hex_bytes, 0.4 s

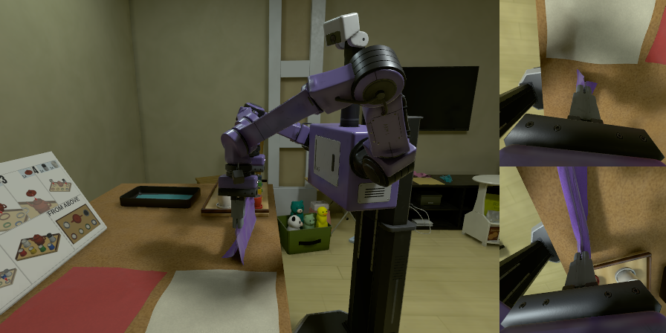R -3 284 873, -1 100 -2, -99 0 15, 2. L -33 303 679, -2 99 -13, -99 0 15, 2. Base. Camera 410, 0 22 98, 100 1 0

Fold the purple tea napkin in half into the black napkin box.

81891E8528147EE704F9780F86385E8267EF701FA3800800800
